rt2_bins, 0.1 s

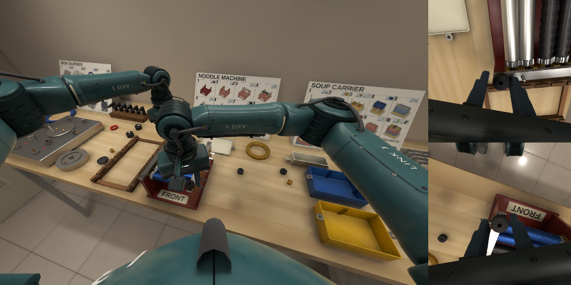R 334 69 137, 0 -1 -100, -29 96 -1, 34. L 561 171 139, 0 0 -100, -84 55 0, 34. Base. Head 0 42. Camera 113 0 492, 74 0 -67, 0 -100 0

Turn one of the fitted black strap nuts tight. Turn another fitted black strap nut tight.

0 128 128 128 128 129 171 177 127 128 128 128 128 172 175 128 128 128 128 128
